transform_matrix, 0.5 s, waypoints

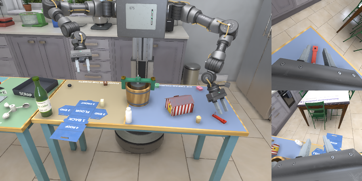R 634 -255 300, 75 34 -57, 42 -91 0, 41. L 588 531 73, 52 42 -74, 61 -79 -2, 42. Base. Camera 1457 125 702, -85 -10 -52, -12 99 1
right matrix: 0.519 0.417 0.746 0.634 0.242 -0.909 0.340 -0.255 0.820 0.004 -0.573 0.300; gripper: 0.041
left matrix: 0.595 0.609 0.524 0.588 0.438 -0.793 0.424 0.531 0.674 -0.023 -0.738 0.073; gripper: 0.042
base: 0.000 0.000 0.000

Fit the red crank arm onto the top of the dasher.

right matrix: 0.519 0.417 0.746 0.634 0.242 -0.909 0.340 -0.254 0.820 0.003 -0.573 0.300
left matrix: 0.554 0.651 0.519 0.606 0.475 -0.759 0.445 0.547 0.684 0.000 -0.730 0.018
